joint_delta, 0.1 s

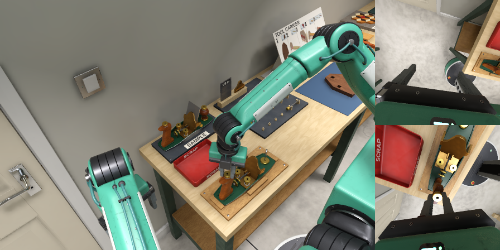R joints 139 -16 -120 88 -32 61 134, 438 194 141, 0 0 -100, -88 -48 0, 23. L joints 161 73 -138 98 110 -108 20, 463 528 260, 0 0 -100, 0 -100 0, 110. Torso joints 508. Base. Camera 90 627 894, 56 -46 -69, -69 -72 -9

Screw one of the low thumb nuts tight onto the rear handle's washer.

R500500500500501501500510 B500500500
